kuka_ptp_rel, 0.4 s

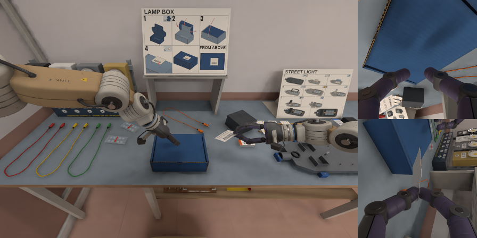R joints 86 65 -111 93 -8 34 77, 476 -238 959, 34 84 -42, 31 32 90, 0, tips 0 -4 145, 0 7 146. L joints 106 15 -112 95 -43 1 30, 461 23 942, 25 -44 -86, 81 58 -6, 18, tips 0 17 146, 0 -18 147. Torso joints 490. Base. Head 0 41. Camera 104 2 1367, 75 0 -66, 0 -100 0

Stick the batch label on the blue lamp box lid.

R: PTP_REL {A1 0.19, A2 0.37, A3 -0.03, A4 0.75, A5 -0.11, A6 -0.42, A7 -0.10}
R: GRIP(0.1)
L: PTP_REL {A1 0.15, A2 0.32, A3 0.09, A4 0.77, A5 -0.06, A6 -0.39, A7 0.27}
L: GRIP(18.1)
